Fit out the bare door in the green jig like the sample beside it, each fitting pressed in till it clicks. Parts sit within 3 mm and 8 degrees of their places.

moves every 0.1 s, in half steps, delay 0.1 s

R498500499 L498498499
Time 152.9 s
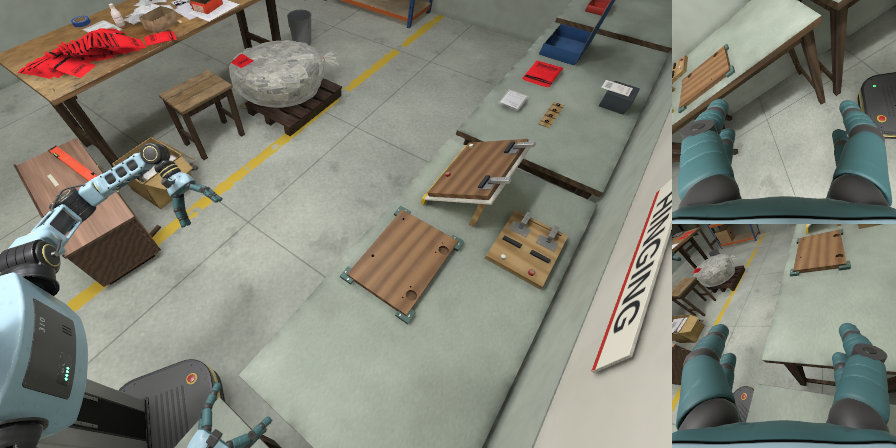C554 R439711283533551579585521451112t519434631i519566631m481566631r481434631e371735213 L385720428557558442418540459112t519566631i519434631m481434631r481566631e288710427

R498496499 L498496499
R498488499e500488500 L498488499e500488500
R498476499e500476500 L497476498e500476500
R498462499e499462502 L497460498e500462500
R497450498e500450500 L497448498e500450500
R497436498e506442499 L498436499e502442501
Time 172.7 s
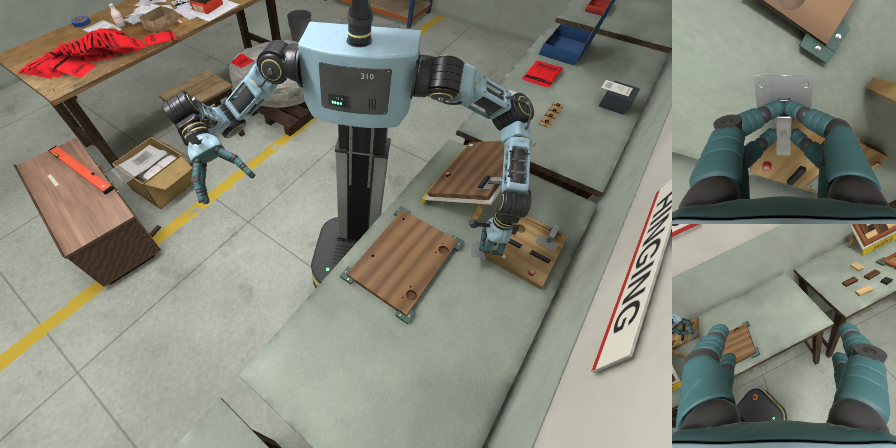C554 R426662401548551429412521457112t519434631i519566631m481566631r481434631e405686496 L612744401501600500526500597000t519507629i519493629m481486631r481513631e629670474

L382516531501560503500t500479487i500531478m500537476r500464476
L420522524501540503500i500531476m500538474r500463475
L453526517501524503500t500478486i500532475m500539473r500462474
L476522511
L490514505t500477485i500534473m500540471r500461472
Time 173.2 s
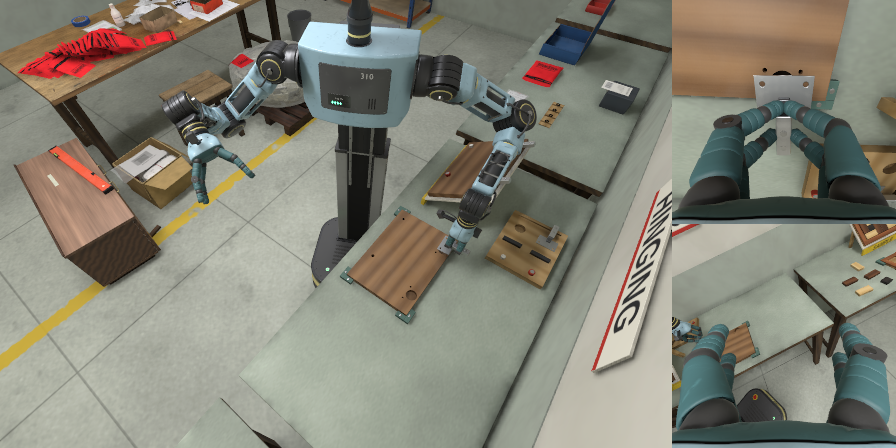C554 R426662401548551429412521457112t519434631i519566631m481566631r481434631e405686496 L590748406501600501561499579000t519507629i519493629m481486631r481513631e628671468

L496506502t500476484i500535472m500541470r500460471
L499502502499500502500i500535471m500542469r500459469
Lt500475483i500536470m500542468
Lt500474482i500537469m500543467r500458467
Li500537467m500544465r500457466
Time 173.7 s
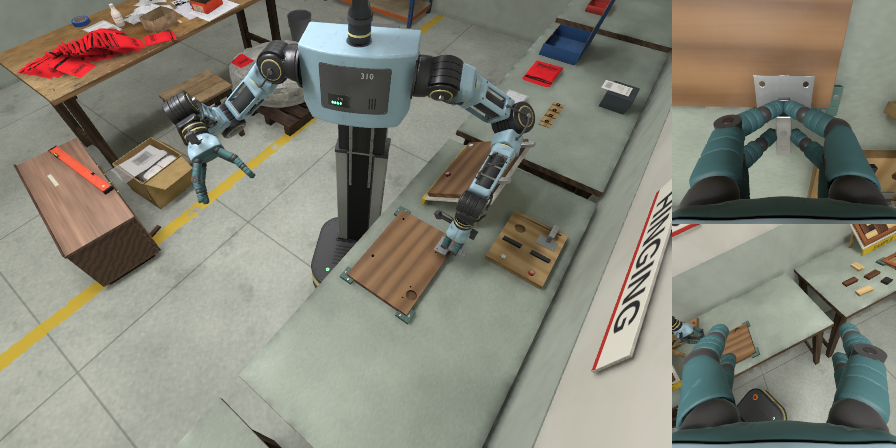C554 R426662401548551429412521457112t519434631i519566631m481566631r481434631e405686496 L589750406500600500563500578000t519507629i519493629m481486631r481513631e628672468

Lt500473480i500538466r500457465
L501500503i500539465m500545463r500456464
L501502503
L501506503t500472479i500540463m500546461r500455462
L501510503502500501500t500471478i500540462m500546460r500454461
L502510501i500541460m500547458r500454459
L500508500501502503500t500470477i500541459r500453458
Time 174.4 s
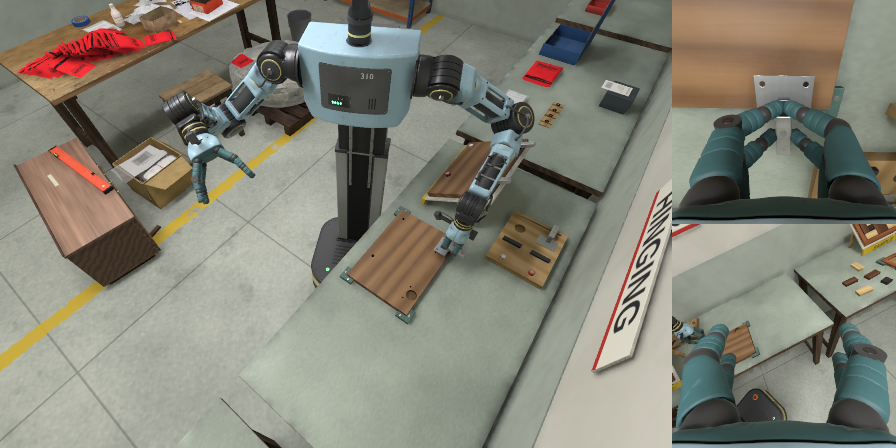C554 R426662401548551429412521457112t519434631i519566631m481566631r481434631e405686496 L589751406499600501563500578000t518507629i519493629m481486631r481513631e628673468

L500508500t500470476i500542458m500548456r500453457
L499510502
L501512503500500500500
L501512503
L501512503
